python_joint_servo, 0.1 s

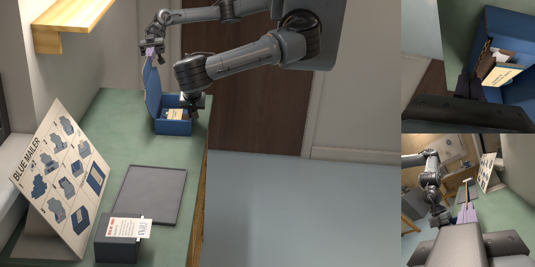R joints 55 40 -57 72 -55 52 41, 562 -107 229, -5 99 -9, 98 4 -19, 2. L joints 78 28 -110 109 -38 -11 74, 382 -29 42, 2 -50 -87, 100 4 0, 7. Torso joints 607. Base. Camera 223 1694 993, 6 -86 -51, -100 -9 3
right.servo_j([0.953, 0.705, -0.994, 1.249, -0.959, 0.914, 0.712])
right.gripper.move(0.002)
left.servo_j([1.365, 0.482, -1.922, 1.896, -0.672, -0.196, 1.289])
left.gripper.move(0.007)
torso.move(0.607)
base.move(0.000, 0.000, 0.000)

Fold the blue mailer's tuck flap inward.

right.servo_j([0.913, 0.759, -1.004, 1.345, -0.838, 0.892, 0.479])
right.gripper.move(0.000)
left.gripper.move(0.000)
